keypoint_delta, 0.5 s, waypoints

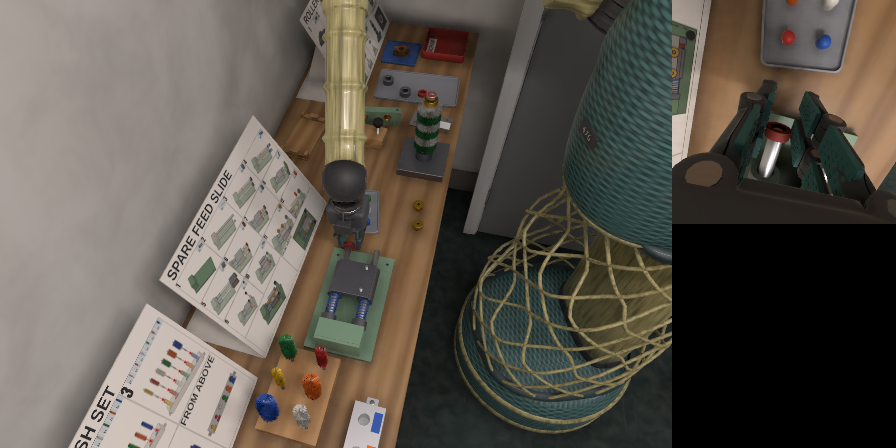R -13 966 651, 3 99 12, 97 0 -25, 26. Base. Camera 1021, -4 82 58, 100 5 0

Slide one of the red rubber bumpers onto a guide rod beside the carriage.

R500499500506500499494501502 B500500500
